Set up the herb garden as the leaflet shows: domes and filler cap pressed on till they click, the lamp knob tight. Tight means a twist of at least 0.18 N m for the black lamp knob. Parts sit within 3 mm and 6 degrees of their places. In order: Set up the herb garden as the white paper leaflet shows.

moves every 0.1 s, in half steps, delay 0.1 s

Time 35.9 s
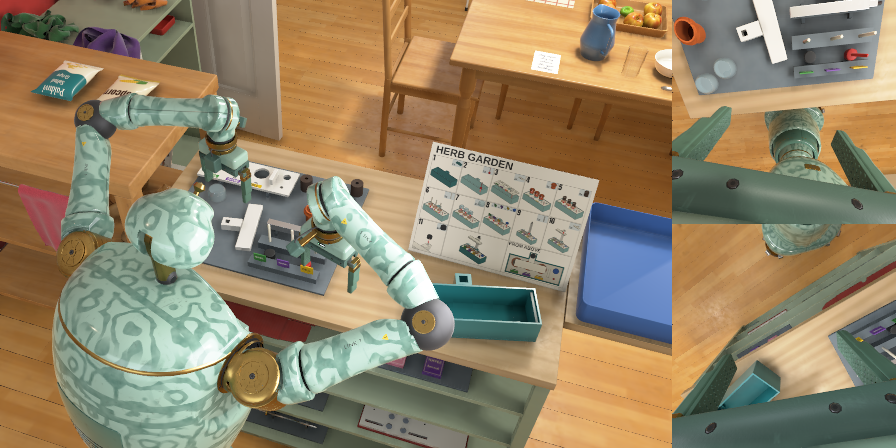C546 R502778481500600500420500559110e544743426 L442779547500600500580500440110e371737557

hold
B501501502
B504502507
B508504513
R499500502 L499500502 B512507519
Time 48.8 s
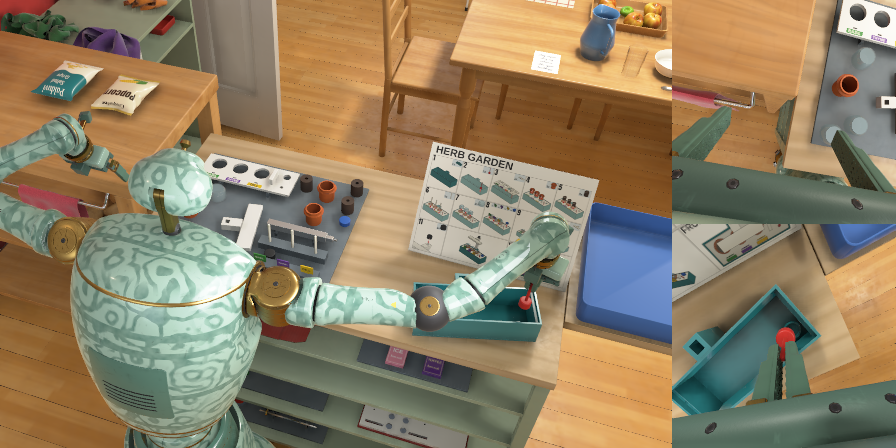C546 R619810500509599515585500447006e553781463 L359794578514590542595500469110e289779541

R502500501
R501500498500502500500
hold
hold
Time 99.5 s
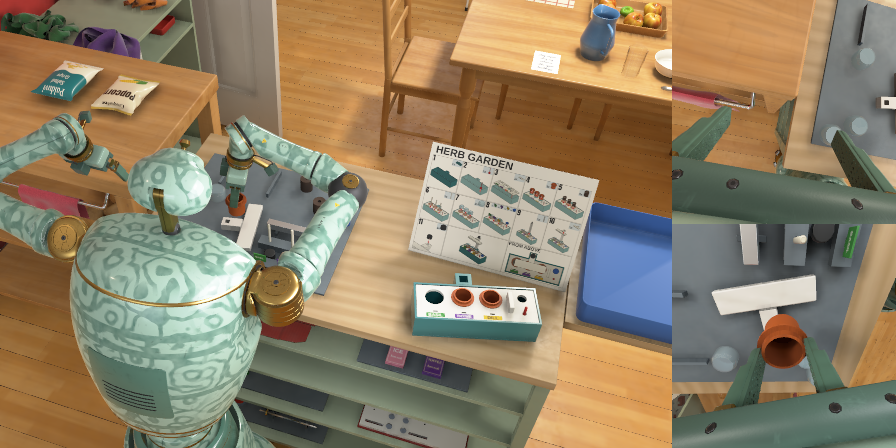C546 R443814575482598501496501400044e512774542 L359794578514589542595500469110e289779541

R593466450
R596478449
R599492448
R602498446
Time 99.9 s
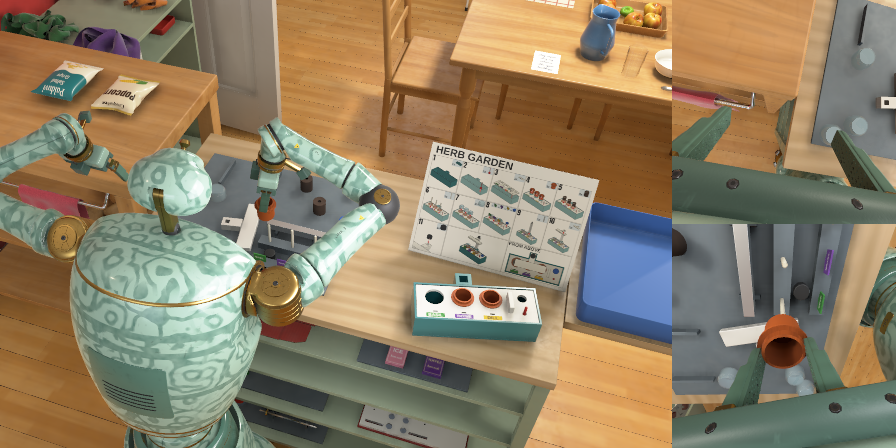C546 R463808564482598501495500400044e530771528 L359794578514589542595500469110e289779541

R601500447
R599500447500498500500
R599500447
R599500447
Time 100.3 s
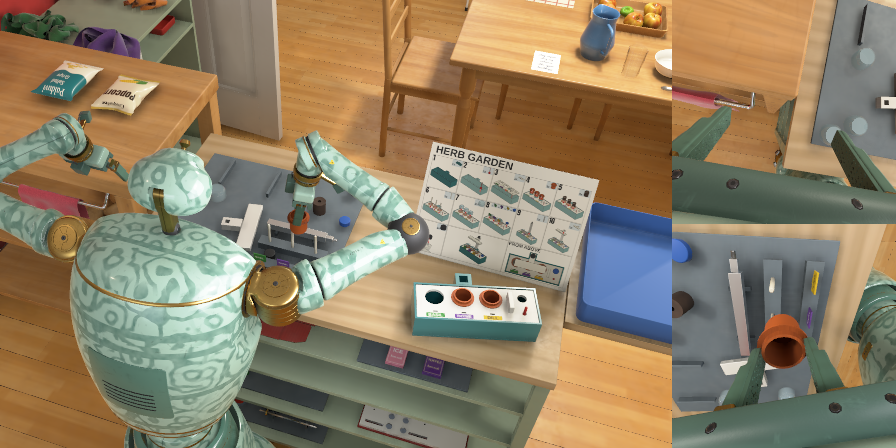C546 R485808553482598501496501400044e545773508 L359794578514589542595500469110e289779541

R599502447
R601504447
R601506447
R600506449
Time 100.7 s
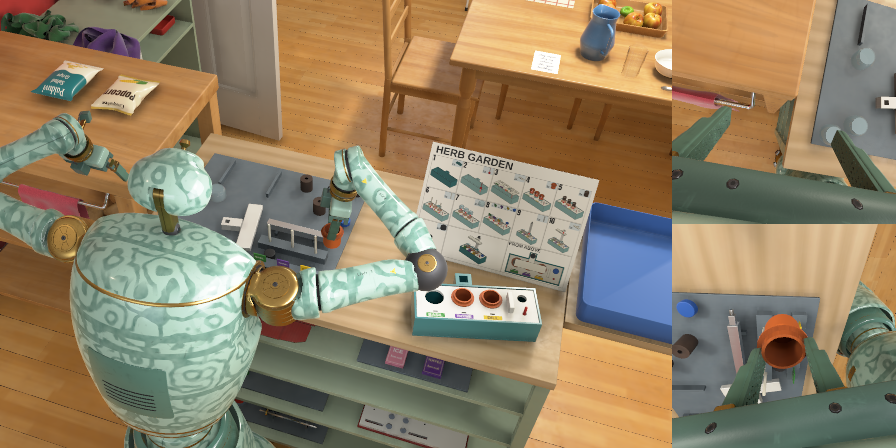C546 R506809541482598501496501400044e552776485 L359794578514589542595500469110e289779541

R599506448
R599506448
R599506448
R601506447500502500500
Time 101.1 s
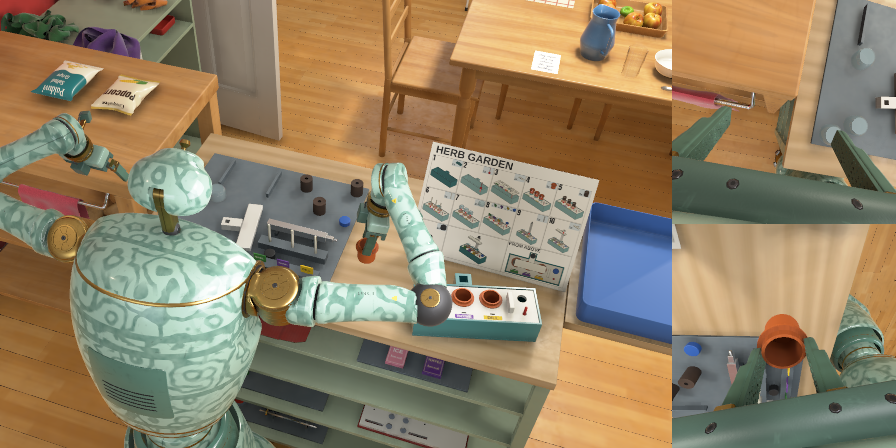C546 R528810530482598501496500400044e553780466 L359794578514589542595500469110e289779541

R601506447
R599506448
R600508449
R598514450
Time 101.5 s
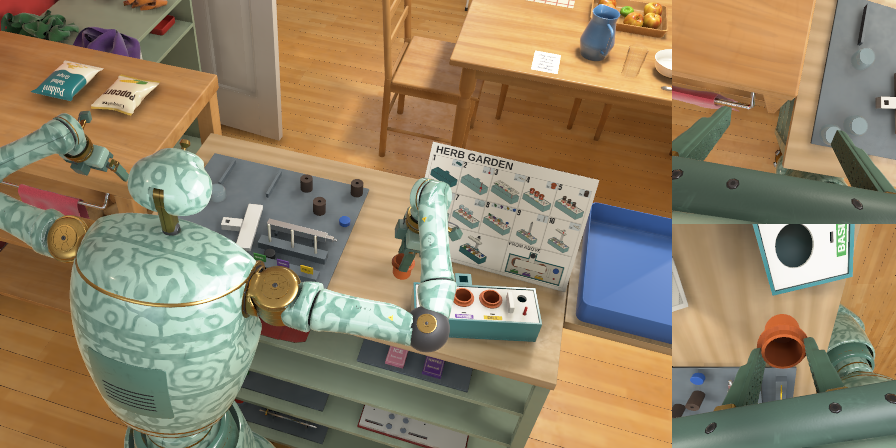C546 R549811519482598501495500400044e551784453 L359794578514589542595500469110e289779541

R592522452e493512472
R564530466501500498500e494512480
R534532483e496508485
R514524493e499504493
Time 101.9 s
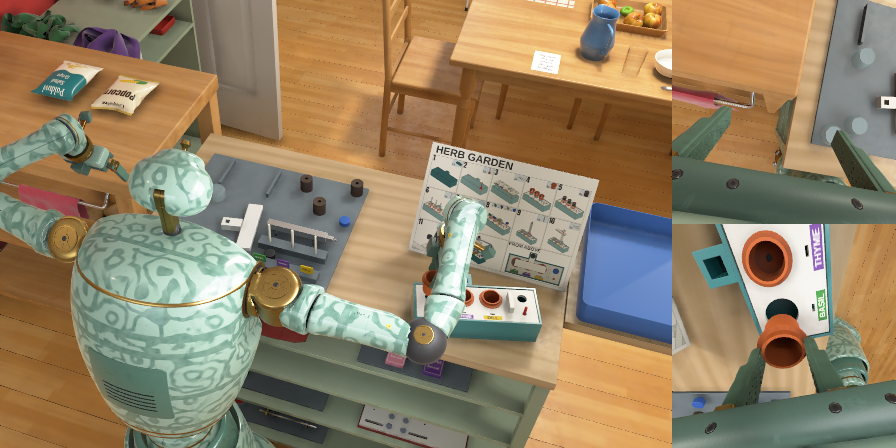C546 R565817510482598501496500400044e549786447 L359794578514589542595500469110e289780542

R506516496e499504497
R503508497
R503504497
hold
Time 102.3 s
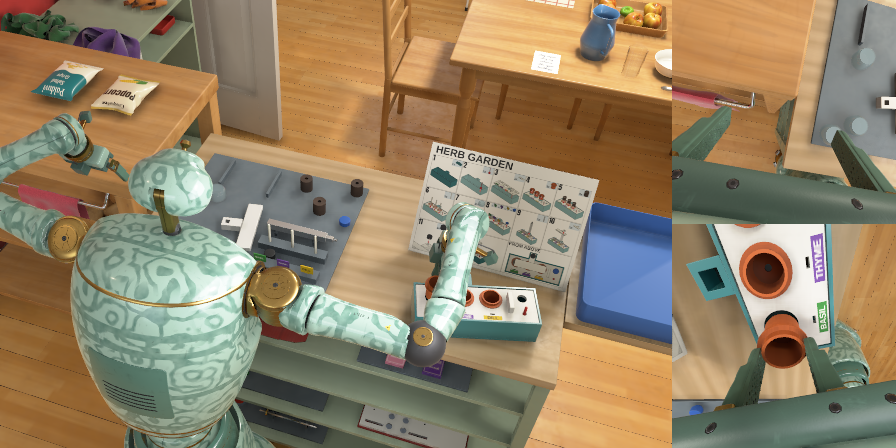C546 R566820510482598501496500400044e549787446 L359794578514590542595500469110e289780542

hold
R500500500
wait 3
R499500497512500497500
R500502496524500496500
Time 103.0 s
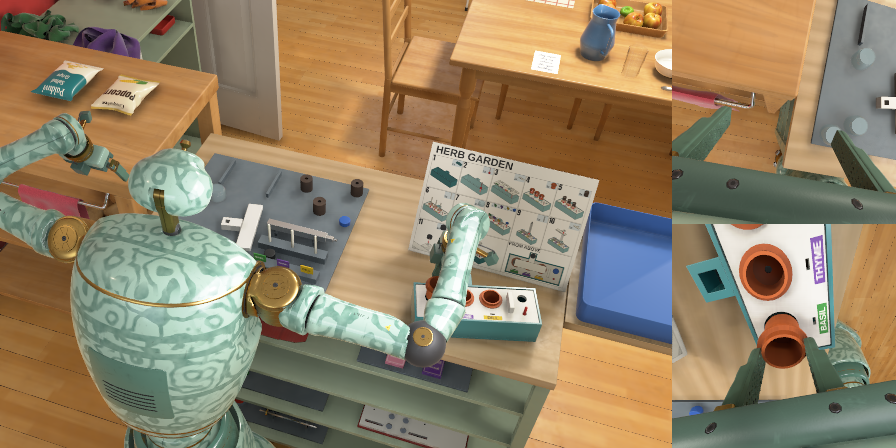C546 R567820510483598502496501400044e549787446 L359794578514589542595500469110e289780542

R498502495519500498500
R498504499
R499506502
R500508500
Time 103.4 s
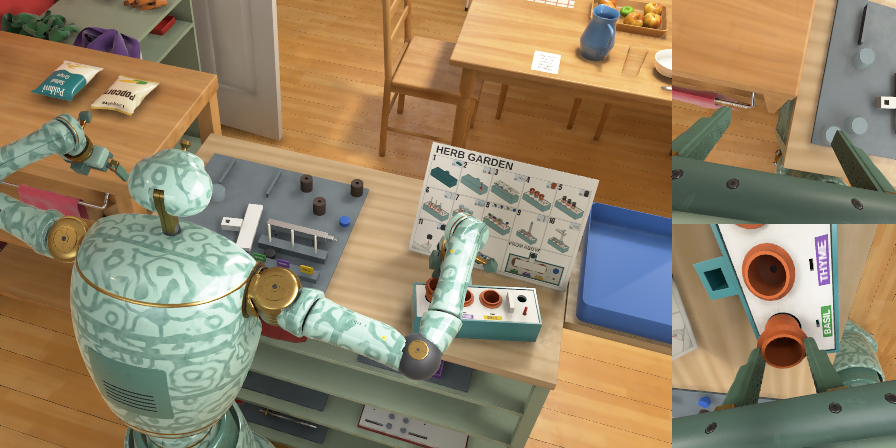C546 R566821509484598512496512401044e546789440 L359794578514589542595500469110e289780542

R501506494
R500502491
R500500496493500501500
R498502504484500501500
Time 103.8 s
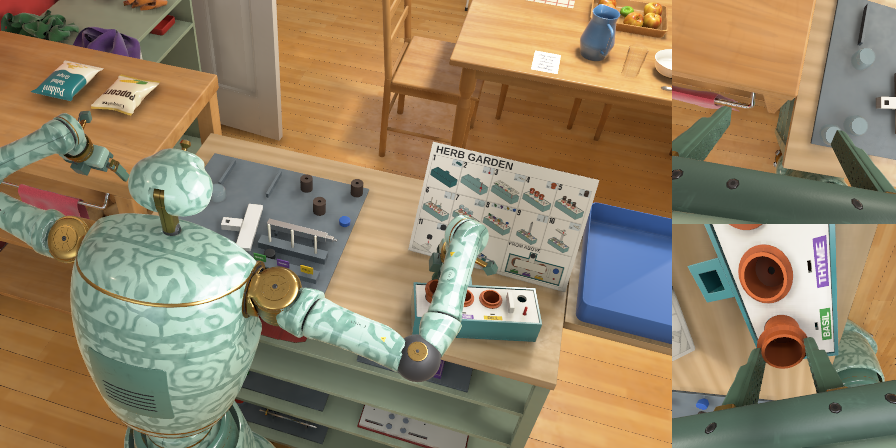C546 R566822508484598512496511401044e546789439 L359794578514589542595500469110e289780542

R499504506479500502500
R501506507482500501500
R500506504
hold
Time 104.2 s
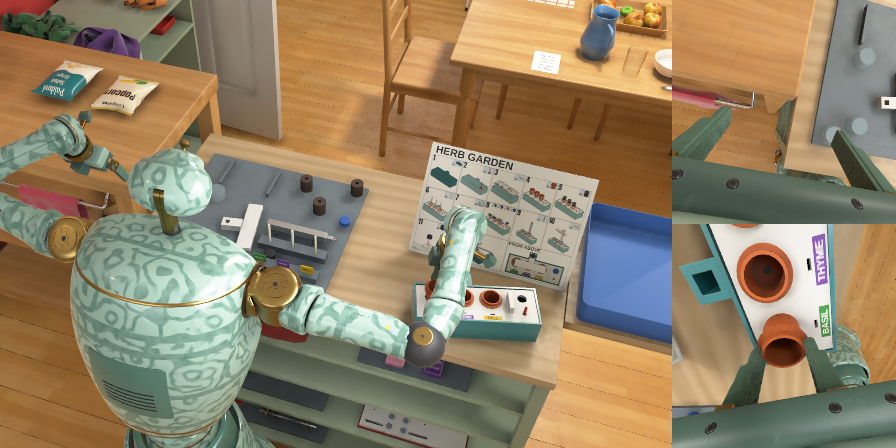C546 R566823510483599499496498400044e549787445 L359794578514589542595500469110e289780542

hold
R502496501
R502490501
R500490500
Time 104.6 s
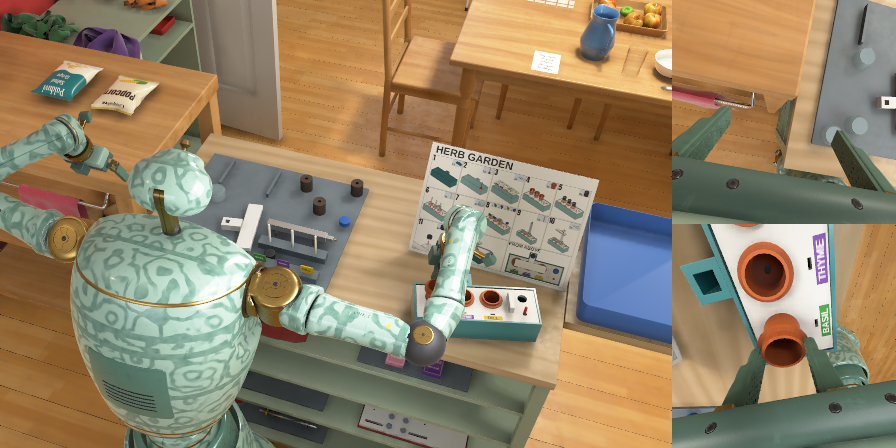C546 R566822510483599499496498400044e549786446 L359794578514590542595500469110e289780542

R500492500
hold
hold
hold
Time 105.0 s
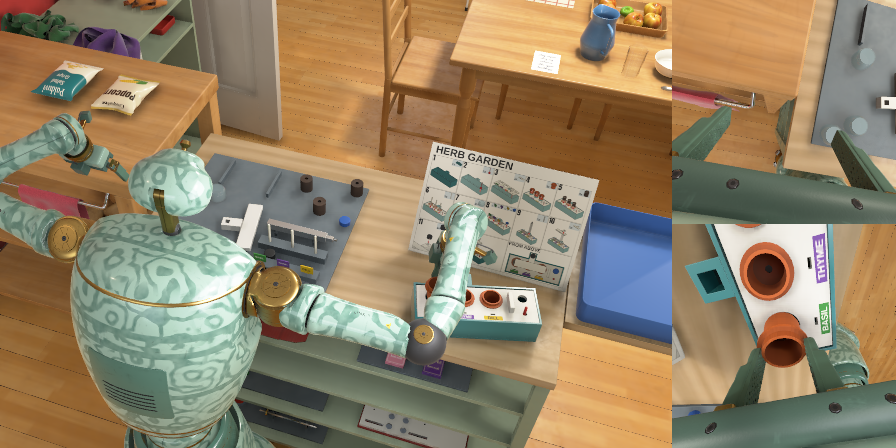C546 R567821510483599499496498400044e549786446 L359794578514589542595500469110e289780542

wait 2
R499498497507500503500
R501500494516500508500
R502500492520500509500
R501500494519500507500
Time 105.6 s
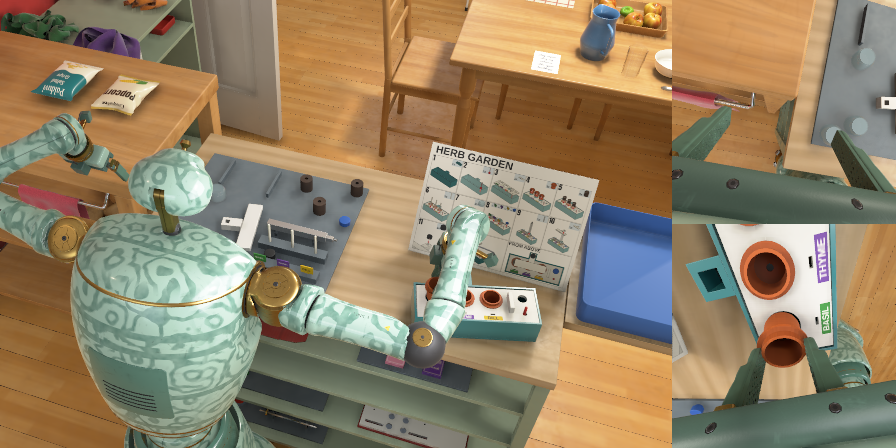C546 R567821510481598504496504400044e548787444 L359794578514589542595500469110e289780542

R499498497512500503500
R501496498504500502500
R500500500
R498506499
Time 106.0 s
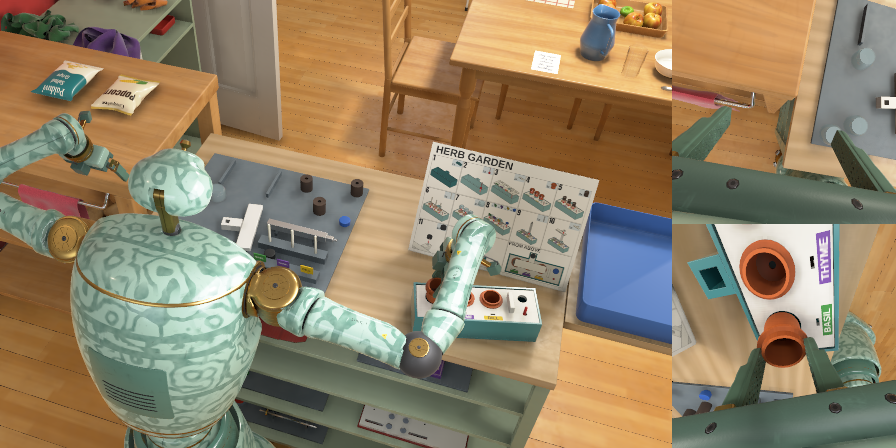C546 R567821509477597513496513401044e547788441 L359794578514589542595500469110e289780542

R498506495
R502502492
R502500496493500501500
R501502503484500501500
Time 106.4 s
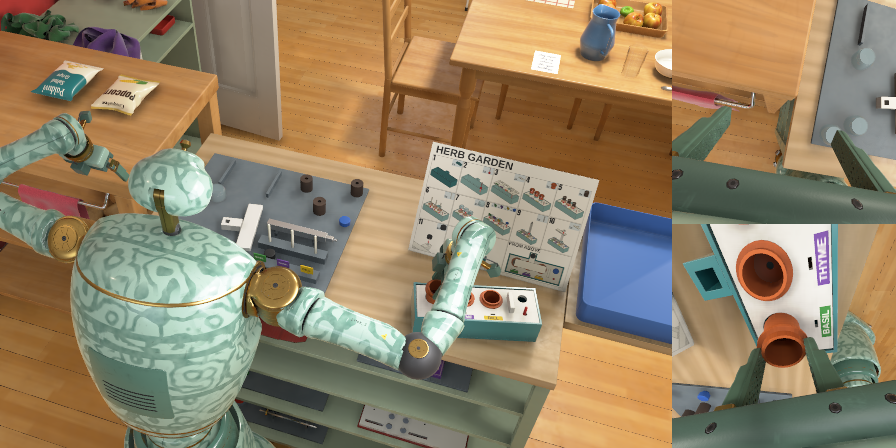C546 R567822508477596513496513401044e546789440 L359794578514589542595500469110e289780542

R499506506480500500500
R498506508483500499500
R498502504491500500500
R499500502
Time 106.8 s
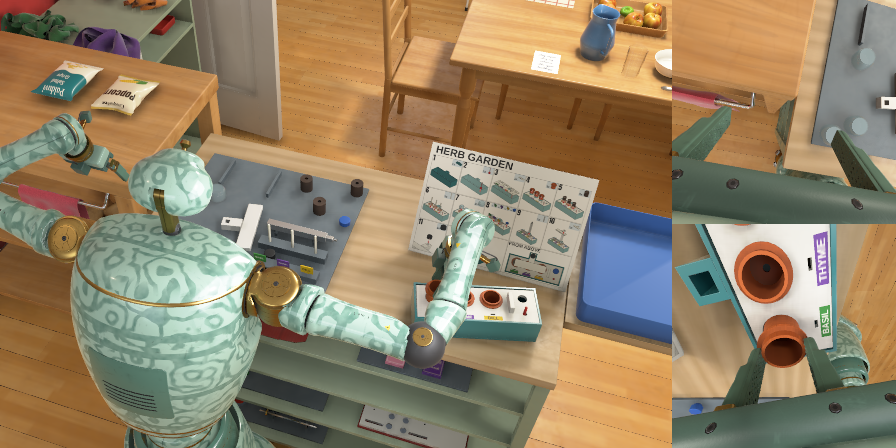C546 R567823509477597501496500400044e549786446 L359794578514589542595500469110e289780542

hold
hold
hold
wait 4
R500514500
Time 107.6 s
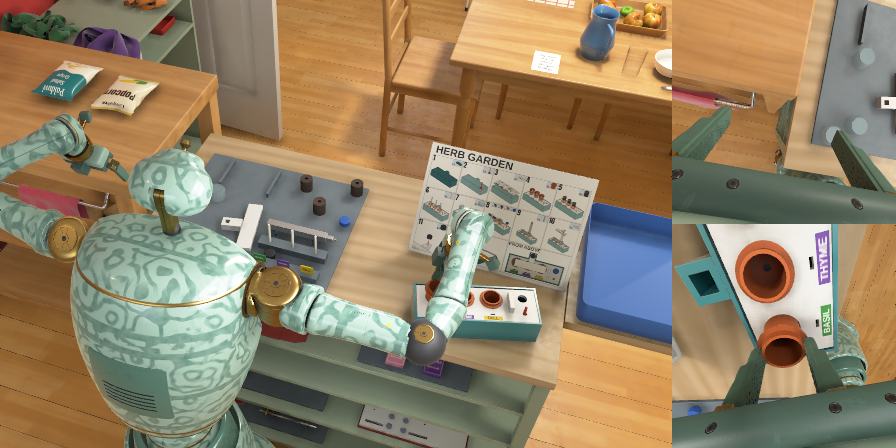C546 R567823510477597500496499400044e549786446 L359794578514589542595500469110e289780542

R500528500
R500532500
R498530499500502500500
R498518499
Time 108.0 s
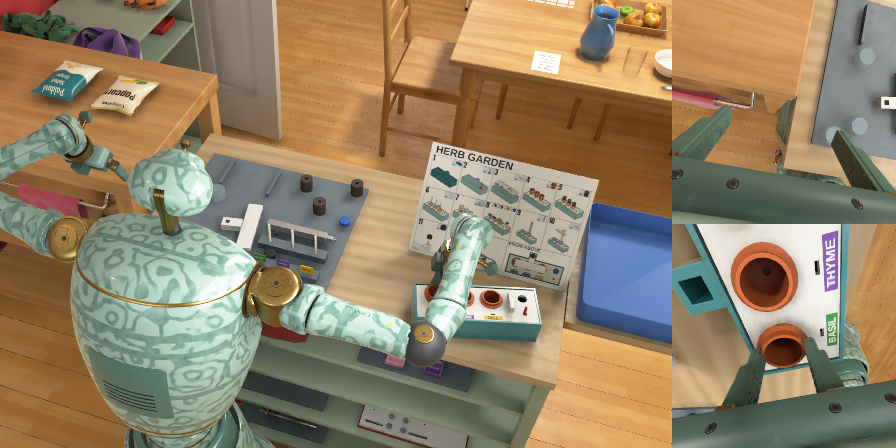C546 R567829510476597500496499400044e549787446 L359794578514589542595500469110e289780542

hold
hold
R500500500500500500510
hold
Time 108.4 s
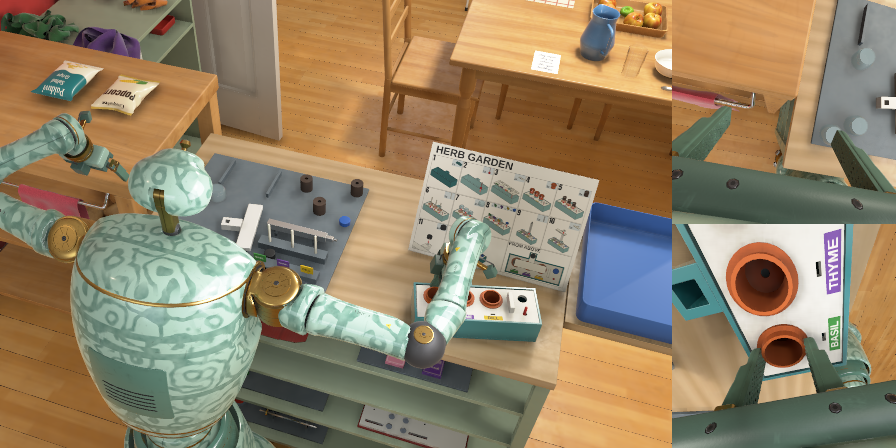C546 R566831510476597500495499400044e549787445 L359794578514589542595500469110e289780542

hold
hold
R498494499
R497470503500498500500
R491448511
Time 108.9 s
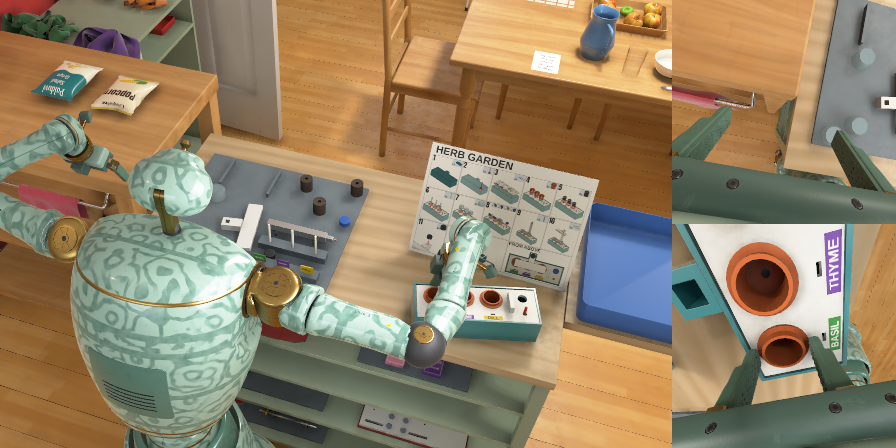C546 R566830510476597500495499400054e549787445 L359794578514589542595500469110e289780542

R471454535499494497500
R450470561498488495500
R439486575499486493500
R435498578501486494500
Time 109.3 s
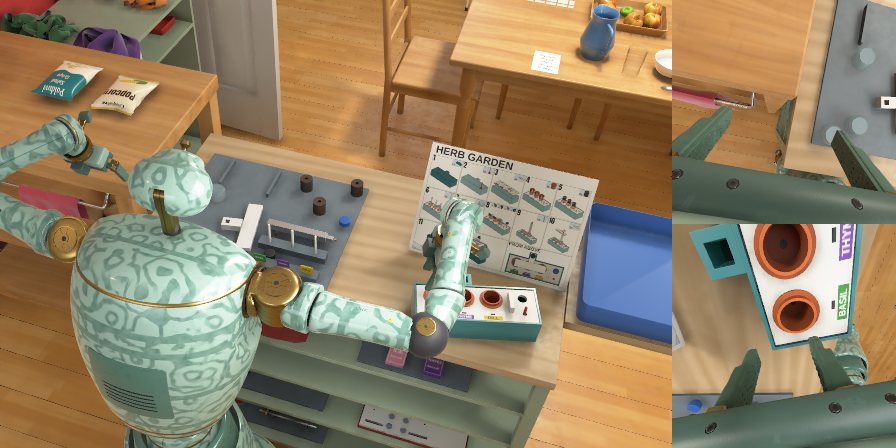C546 R561821518479598499500498400054e551785452 L359794578514589542595500469110e289780542

R435506578503486495500e514488566
R435508578503488495500e511482567
R437508579503488495500
R437508579503486495500
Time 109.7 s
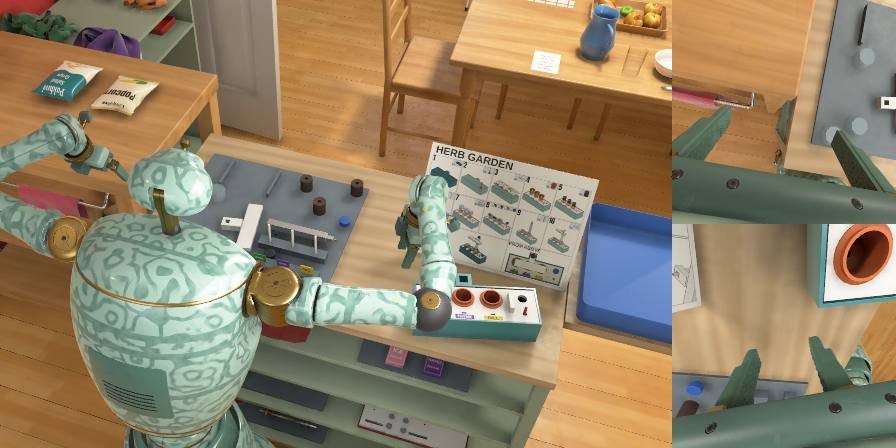C546 R547822535484599497510499401054e553782466 L359794578514589542595500469110e289779542

R437510579503486495500
R437508579503486495500
R437508579503486495500
R437508579503488495500
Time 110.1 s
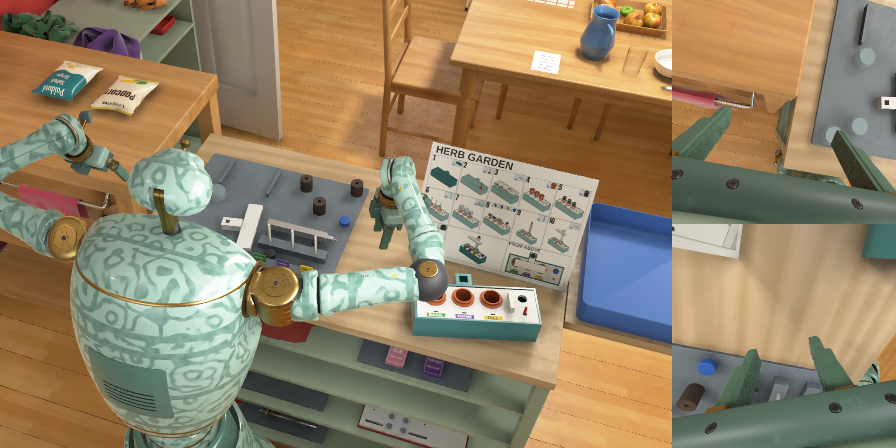C546 R533824552488599496520499402054e553780484 L359794578514589542595500469110e289779542

R436508581503488495500
R436508581504486495500
R436508581504486495500
R437508579504486495500
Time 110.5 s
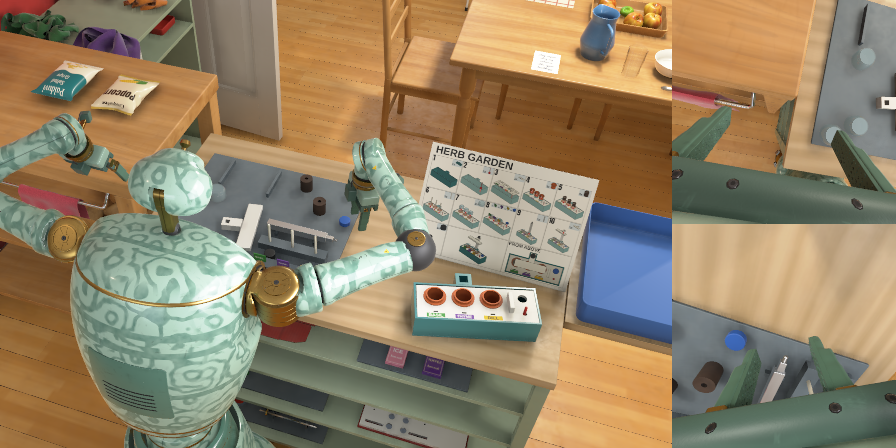C546 R520826570493600496530499405054e547779504 L359794578514589542595500469110e289779542

R437510579503486495500
R437510579503488495500
R439514580505488494500
R442520574507488494500
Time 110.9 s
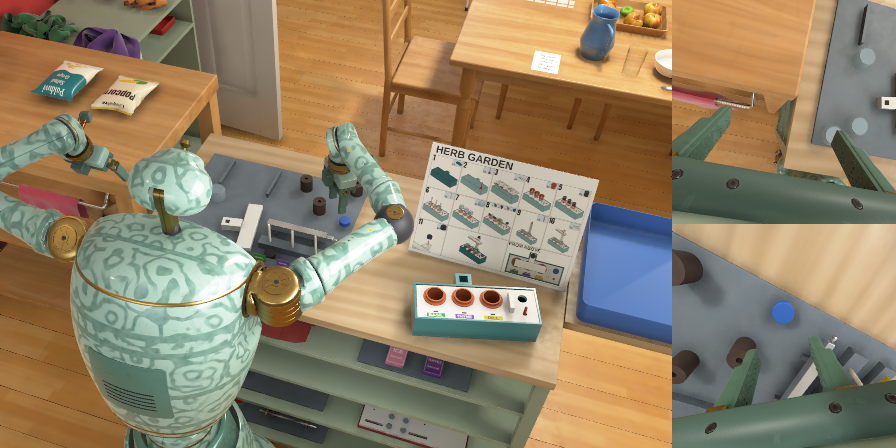C546 R506828587497600497540498408054e536779523 L359794578514589542595500469110e289779542

R456526557503490497500
R474528537503494497500
R487520518
R497508507
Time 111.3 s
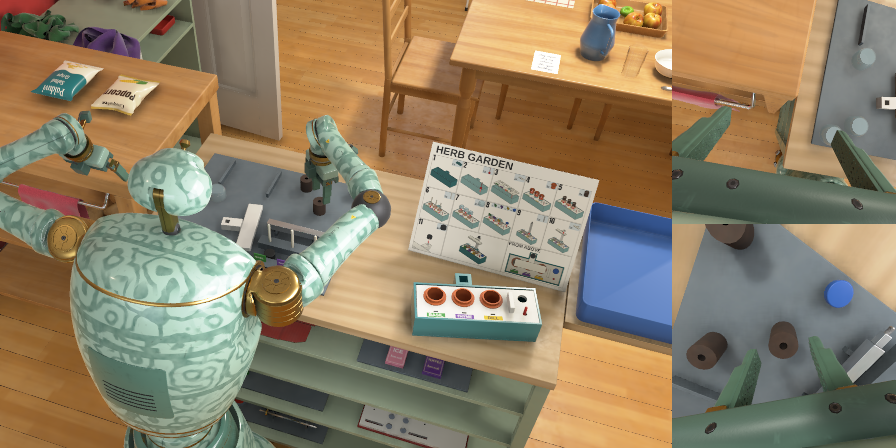C546 R496833599500600499546499411054e525781534 L359794578514590542595500469110e289779542

R499500502
R500500500
hold
hold
hold
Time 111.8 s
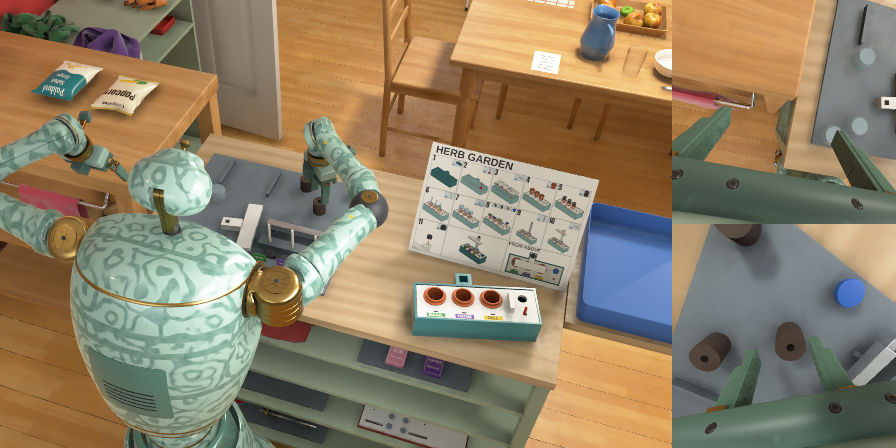C546 R496835601501600500546500411054e524782535 L359794578514589542595500469110e289779541

hold
R500504491500498500496
R500510485
R501516489
R500518496
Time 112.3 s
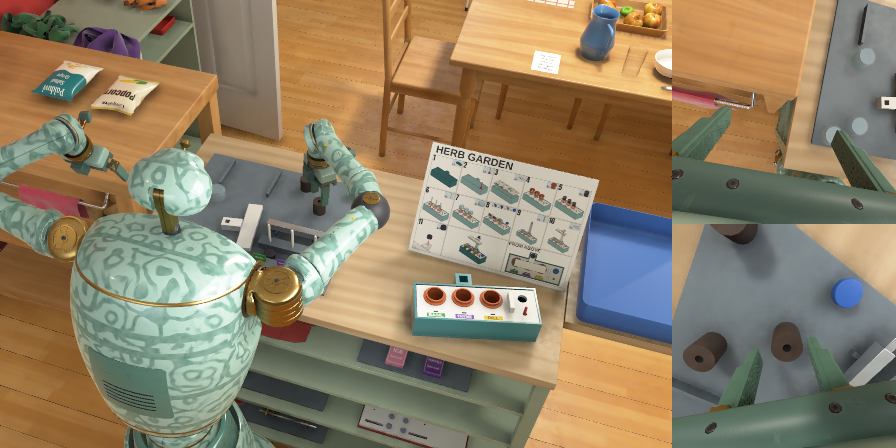C546 R496836599501600500547500412050e526782534 L359794578514589542595500469110e289779541

R500514500
R500506500
hold
hold
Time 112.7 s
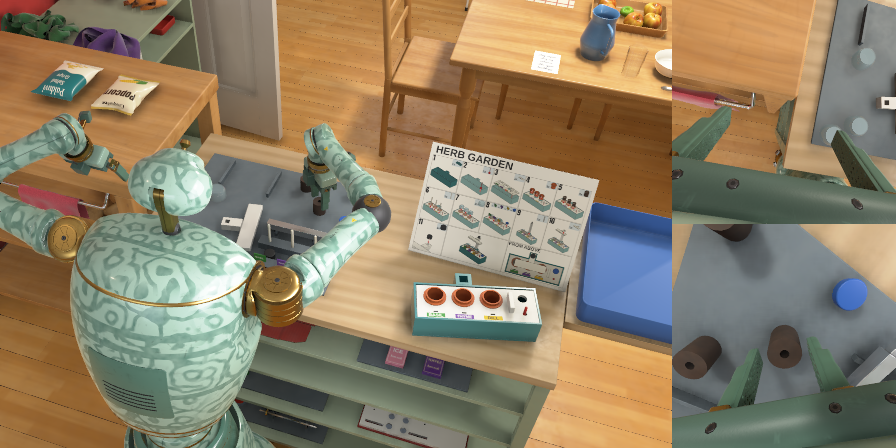C546 R496839599500600500547499412050e526784534 L359794578514590542595500469110e289779541

hold
R501500498500500500480
hold
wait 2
R504484495
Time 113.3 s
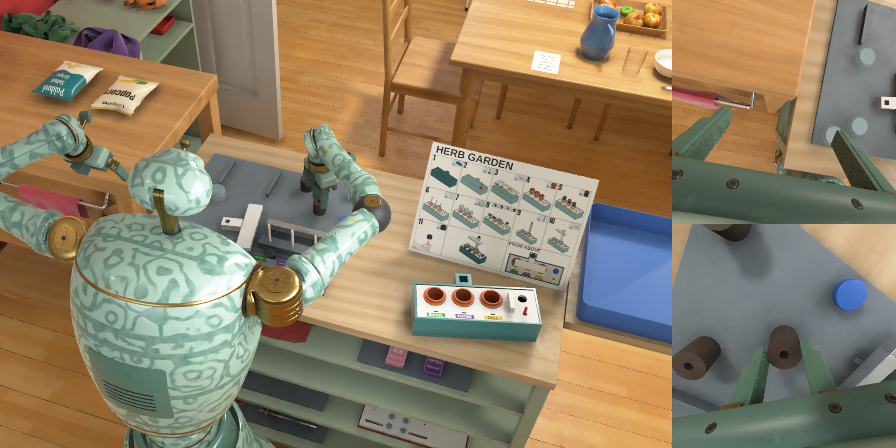C546 R496839599500600500547499412035e526784533 L359794578514589542595500469110e289779541

R515460487500500500494
R530444472
R549440456
R565450444
